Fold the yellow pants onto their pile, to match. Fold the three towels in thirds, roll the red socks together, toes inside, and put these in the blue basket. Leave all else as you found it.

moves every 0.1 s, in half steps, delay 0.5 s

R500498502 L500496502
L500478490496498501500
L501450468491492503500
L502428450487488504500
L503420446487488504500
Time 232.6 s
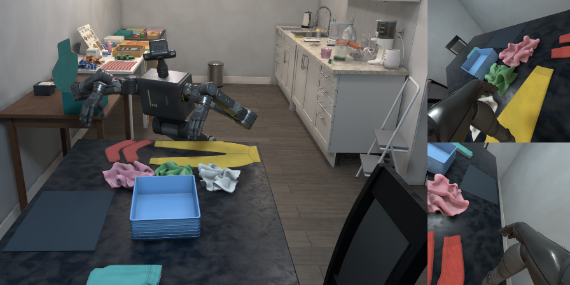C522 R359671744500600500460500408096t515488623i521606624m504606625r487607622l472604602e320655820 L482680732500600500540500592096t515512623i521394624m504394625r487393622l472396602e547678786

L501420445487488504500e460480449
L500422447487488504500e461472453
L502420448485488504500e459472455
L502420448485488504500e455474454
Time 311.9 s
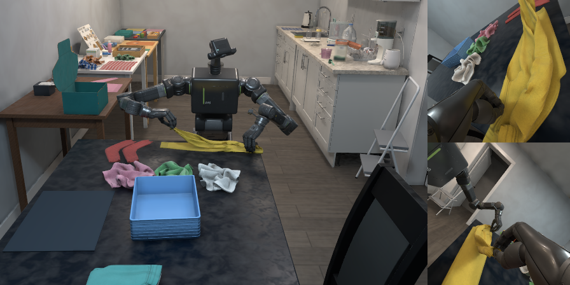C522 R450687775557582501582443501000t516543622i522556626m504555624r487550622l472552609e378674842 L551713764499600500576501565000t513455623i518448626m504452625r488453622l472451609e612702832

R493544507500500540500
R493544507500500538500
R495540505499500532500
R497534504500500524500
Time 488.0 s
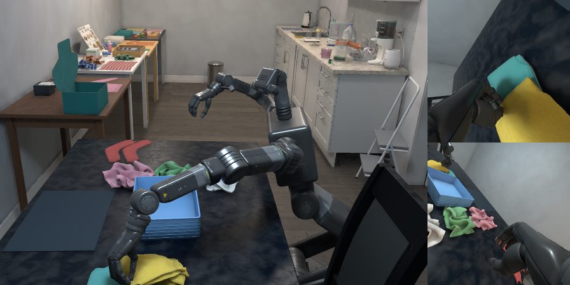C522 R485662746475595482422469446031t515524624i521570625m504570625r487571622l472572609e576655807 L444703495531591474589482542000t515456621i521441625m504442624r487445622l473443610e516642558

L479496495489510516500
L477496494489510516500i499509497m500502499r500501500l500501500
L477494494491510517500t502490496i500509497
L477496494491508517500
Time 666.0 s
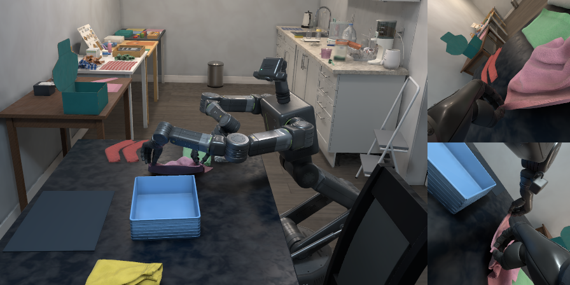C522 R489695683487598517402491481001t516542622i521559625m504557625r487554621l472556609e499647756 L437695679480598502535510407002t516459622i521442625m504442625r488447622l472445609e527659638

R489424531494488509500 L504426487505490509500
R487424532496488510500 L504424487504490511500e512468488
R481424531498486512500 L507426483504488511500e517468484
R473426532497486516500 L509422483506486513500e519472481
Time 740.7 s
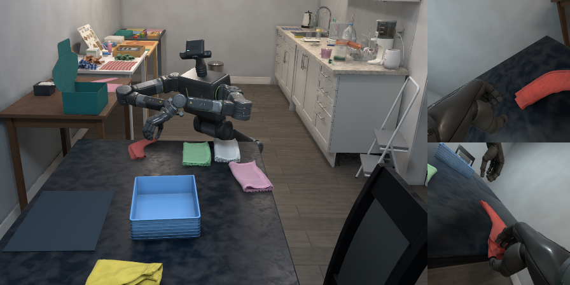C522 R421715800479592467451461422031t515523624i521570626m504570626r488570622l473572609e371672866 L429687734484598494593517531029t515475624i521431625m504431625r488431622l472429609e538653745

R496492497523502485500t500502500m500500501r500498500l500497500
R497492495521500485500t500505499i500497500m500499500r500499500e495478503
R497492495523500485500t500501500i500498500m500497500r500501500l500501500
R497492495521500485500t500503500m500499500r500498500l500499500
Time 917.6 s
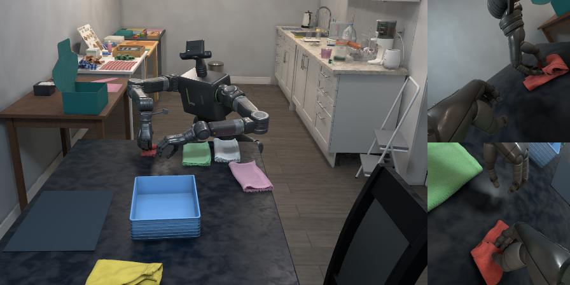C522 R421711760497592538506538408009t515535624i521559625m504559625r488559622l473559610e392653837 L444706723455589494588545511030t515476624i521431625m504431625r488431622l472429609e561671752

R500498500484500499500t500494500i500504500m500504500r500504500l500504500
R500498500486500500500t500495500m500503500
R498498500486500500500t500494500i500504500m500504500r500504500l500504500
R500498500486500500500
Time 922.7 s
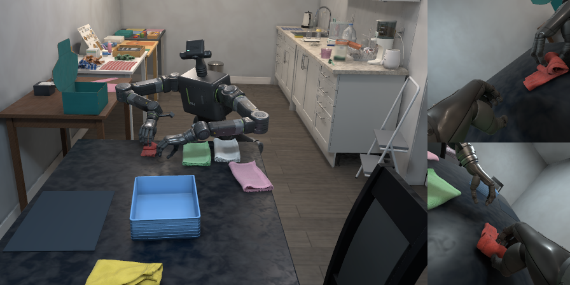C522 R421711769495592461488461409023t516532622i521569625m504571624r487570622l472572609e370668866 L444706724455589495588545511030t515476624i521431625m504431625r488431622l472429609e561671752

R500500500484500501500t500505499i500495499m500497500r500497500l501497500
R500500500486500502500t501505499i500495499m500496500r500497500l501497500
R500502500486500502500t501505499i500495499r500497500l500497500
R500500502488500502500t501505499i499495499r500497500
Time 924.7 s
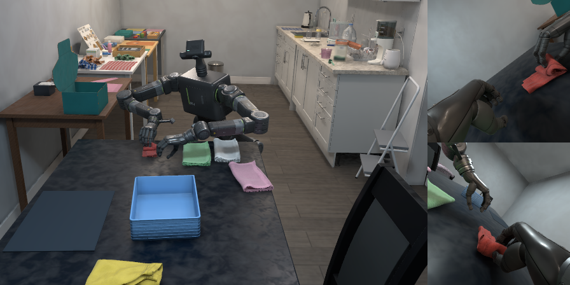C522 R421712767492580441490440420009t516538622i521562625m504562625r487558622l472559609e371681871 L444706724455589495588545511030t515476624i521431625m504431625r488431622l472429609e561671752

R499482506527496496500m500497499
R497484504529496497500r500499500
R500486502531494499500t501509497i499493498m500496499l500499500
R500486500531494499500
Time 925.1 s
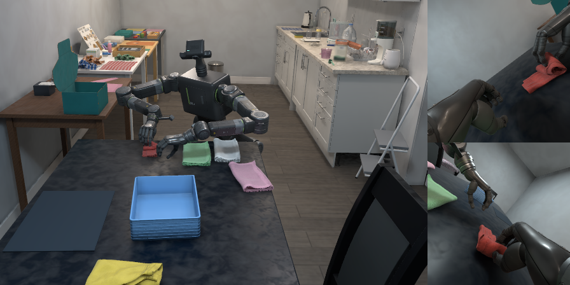C522 R420710767494586450490450414009t516538622i521561625m504562625r487558622l472559609e370673869 L444706724455589494588545511030t515476624i521431625m504431625r488431622l472429609e561671752

R500488502531494499500r500499500
R500488502533494497500
R498488502533494497500
R500488500531494499500i500493498
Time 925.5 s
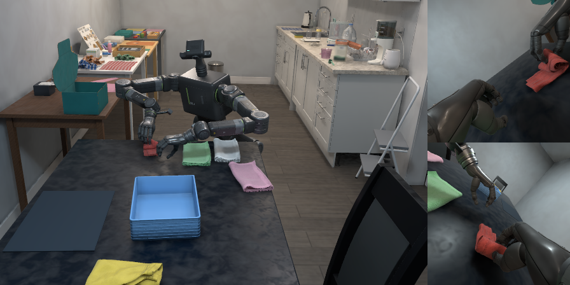C522 R420708769497595468492468406009t516538623i521561625m504561625r487558622l472559609e370661866 L444706724455589494588545511030t515476624i521431625m504431625r488431622l472429609e561671752

R500490500531494499500
R501492494529494499500t501510497e526480464
R502494490529496499500
R502498488528496501500
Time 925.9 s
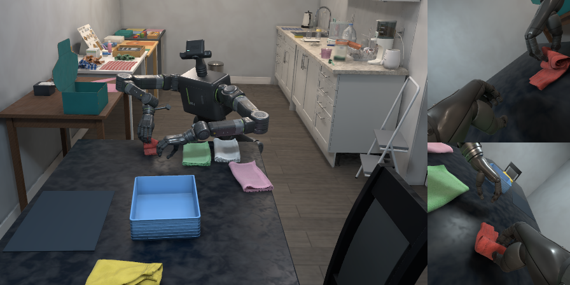C522 R420706769499599489496489401008t516538623i521561625m504560625r487556622l472558609e372651861 L444706724455589495588545511030t515476624i521431625m504431625r488431622l472429609e561671752

R502498488528496501500m500497499r500499500l500499500
R502498488528494501500i500493498
R502498488528494501500
R502498486528496503500m500497499
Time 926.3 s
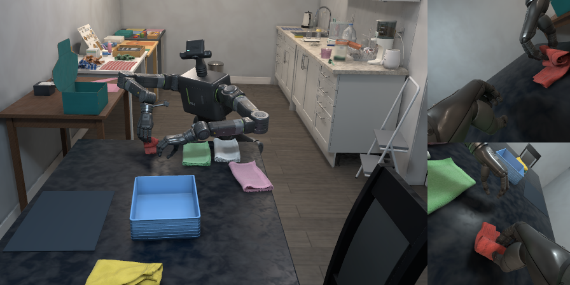C522 R420704769500599510500510401008t516537623i521561625m504560625r487556622l472558609e377646855 L444706724455589494588545511030t515476624i521431625m504431625r488431622l472429609e561671752

R502498488526496502500
R503498494518496501500
Rt501511496m500497499
hold
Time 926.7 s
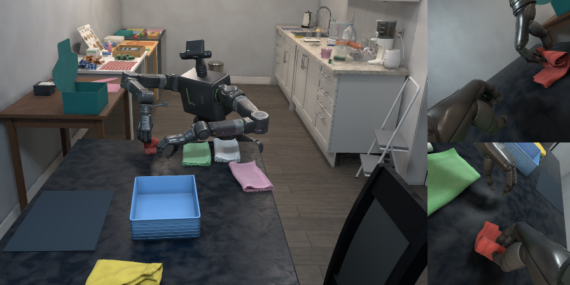C522 R420704767499595530503530405008t516537623i521560625m504560625r487556622l472558609e384645846 L444706724455589494588545511030t515476624i521431625m504431625r488431622l472429609e561671752

hold
hold
R501500496508500501500
R501504492518498503500
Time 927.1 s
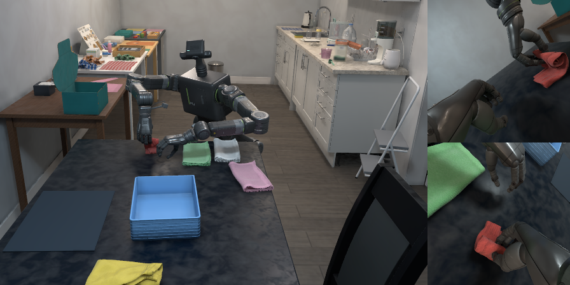C522 R421704765497589546506546412008t516537623i521560625m504560625r487555622l472557609e392646838 L444706723455589495588545511030t515476624i521431625m504431625r488431622l472429609e561671752

R506506489524496502500e558526455
R506506489524494502500e567528452
R506506491524494502500
R506506491522496504500
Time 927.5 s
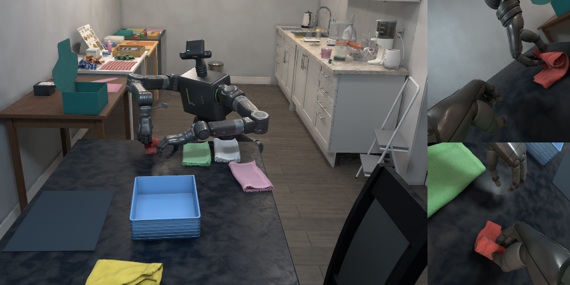C522 R420704765497588547506547412008t516537623i521560625m504559625r487555622l472557609e392646838 L444706724455589494588545511030t515476624i521431625m504431625r488431622l472429609e561671752

R506506491512496502500
R504506488
R502504486500498500500
R504504487500498500500
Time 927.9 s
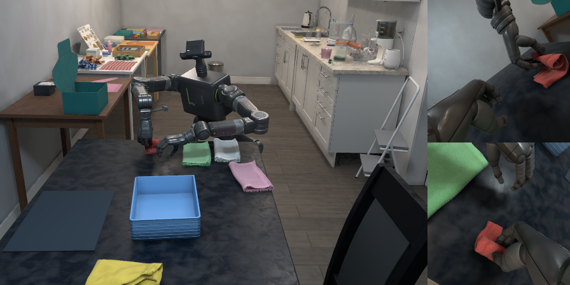C522 R421705763495581559507559419008t516537623i521560625m504559625r487555622l472557609e402650830 L444706723455589495588545511030t515476624i521431625m504431625r488431622l472429609e561671752

R506506491498498502500
R503506494496498501500
R501506494494500499500
R501506494494500499500
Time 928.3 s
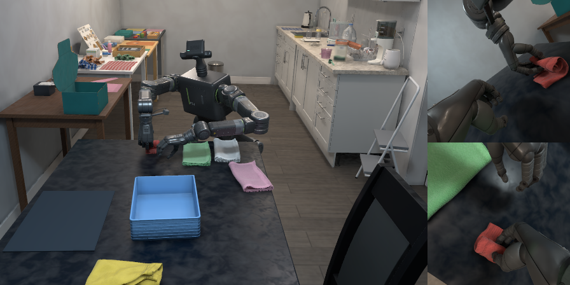C522 R422707760492575566509567426008t516537623i521560625m504559625r487555622l472557609e414653824 L444706723455589495588545511030t515476624i521431625m504431625r488431622l472429609e561671752

hold
hold
Ri499493498
hold
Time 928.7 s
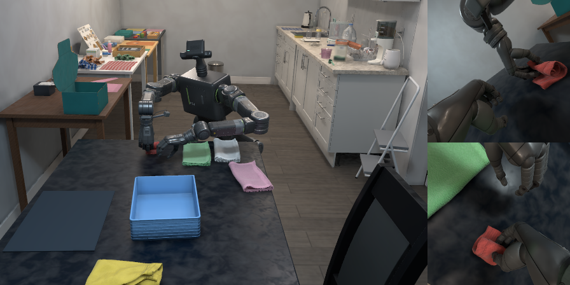C522 R423708757491575565509566425008t516537623i521560625m504559625r487555622l472557609e420654821 L444706723455589495588545511030t515476624i521431625m504431625r488431622l472429609e561671752

hold
hold
hold
R501498506
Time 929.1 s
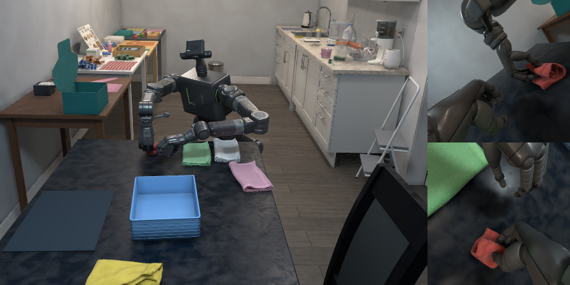C522 R423709756491577564510564424008t516537623i521560625m504559625r487555622l472557609e421655821 L444706724455589495588545511030t515476624i521431625m504431625r488431622l472429609e561671752

hold
hold
R501496506
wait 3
R499500504492500499500
R499500504486500498500
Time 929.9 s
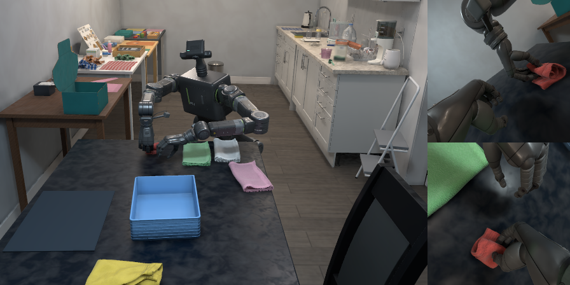C522 R423709756491577564510564424008t516537623i521560625m504559625r487555622l472557609e421655821 L444706724455589495588545511030t515476624i521431625m504431625r488431622l472429609e561671752

R499498506480500497500
R501498506481500495500
R501498504481500495500t500507498i500494499r500501500l500501500
R500498502480500497500t499500500i500499499m500501500r500505500l500505500
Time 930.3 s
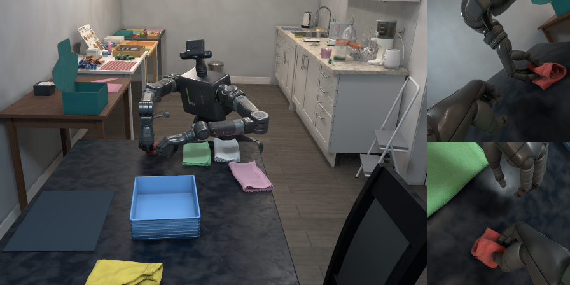C522 R423709756491577564510564424008t516537623i521560625m504559625r487555622l472557609e420655822 L444706724455589495588545511030t515476624i521431625m504431625r488431622l472429609e561671752

R500498502476500496500t499495501i500501500m500502501r500507500l500507500
R499498504470502495500t499494501i500502500m500503501r500507500l501506500
R499498506468502495500t499493500i500503500m500504500r500505500l501505500
R499498506468500497500t500495500m500502500
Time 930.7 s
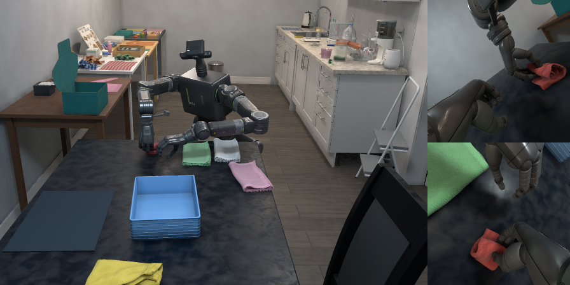C522 R423710756493584554511555417008t516537623i521560625m504560625r487555622l472557609e408653827 L444706724455589495588545511030t515476624i521431625m504431625r488431622l472429609e561671752

R499498504468500497500t500494500i500503500m500503500r500503500l500503500
R501500504468500495500t500495500r500503500l500503500
R500498502474500496500t500494500i500504500m500504500r500504500l500504500
R500498500480500497500i500503500
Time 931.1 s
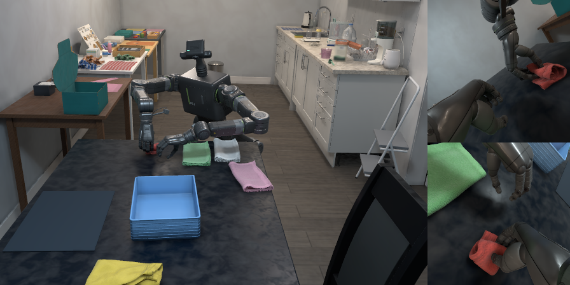C522 R423710756495591540512541409014t515533624i521562625m504562626r487562622l472564609e397653833 L444706723455589495588545511030t515476624i521431625m504431625r488431622l472429609e561671752

R500496498484500497500t500494500i500505500m500505500r500505500l500505500
R500496500484500497500t500495500i500503500
R500496500482500497500t500493500i500505500m500505500r500505500l500505500
R500496500484500497500
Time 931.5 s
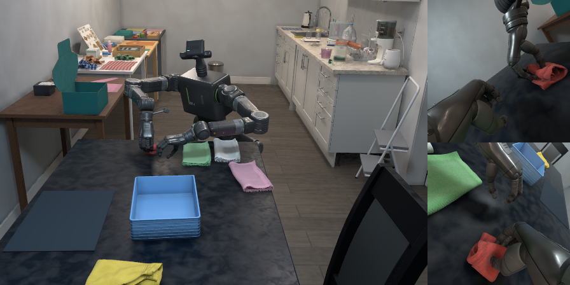C522 R423710755498598519513519403024t515526624i521565625m504565626r487566622l473567609e387654841 L444706724455589495588545511030t515476624i521431625m504431625r488431622l472429609e561671752

R500498500490500498500
hold
Rt500500501
Rt500501501
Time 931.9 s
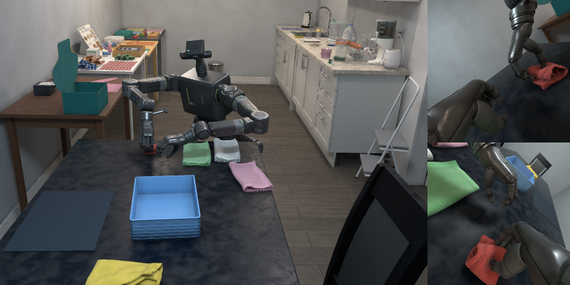C522 R423710754499600507513507401035t515520624i521570625m504570626r487571622l473573609e383655845 L444706723455589495588545511030t515476624i521431625m504431625r488431622l472429609e561671752

Rt500502501
Rt500502500
Rt500502500
R499492504496500499500m500501500r500501500l500501500
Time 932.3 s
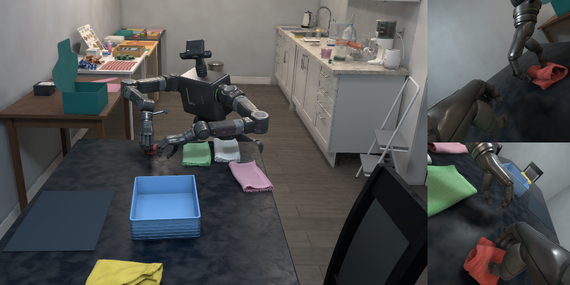C522 R424710753501600499513499401042t515516624i521573625m504573626r487574622l473575609e382656847 L444706724455589495588545511030t515476624i521431625m504431625r488431622l472429609e561671752

R501480504492500499500
R501470504490500500500i500501500r500502500l500502500
R499466504488500500500t500500499
R498470510486500500500t500501500i500500499m500499500r500499500l499500500
R499482520484500497500i500499500r500499500l500499500
R499492528482500497500t500503500r500494500l500494500
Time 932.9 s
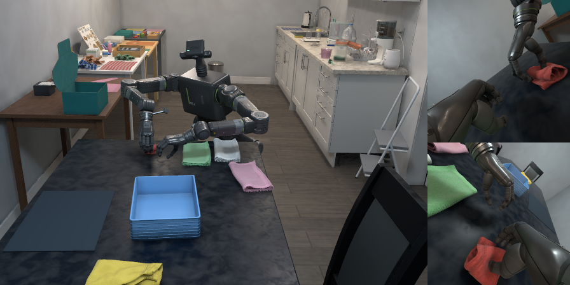C522 R424709753501600499513499401040t515518625i521573625m504574626r487574622l473576609e381656847 L444706724455589495588545511030t515476624i521431625m504431625r488431622l472429609e561671752

R499498530480500497500t500507499i500496500m500498499r500494500l500493500e476512537
R501496531480500497500t500502500i500499500m500499500r500497500l500497500
R501496531482500497500t500505499i500498499m500498499r500501500l500502500
R500502526480500497500t500499500i500499500m500499500l500502500
